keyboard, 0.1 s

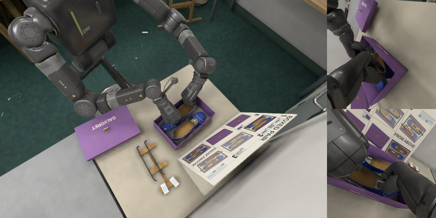R 71 856 345, 17 98 8, 60 -4 -80, 0, tips 15 37 124, 16 54 126, 6 44 68, -10 41 61, -21 40 55. L 156 843 424, 31 92 -23, 86 -17 48, 0, tips 15 -37 124, 16 -56 126, 6 -43 74, -10 -40 66, -21 -39 59. Base. Camera 902, 1 91 42, 100 -1 0

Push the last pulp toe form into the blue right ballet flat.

R> a2 s2
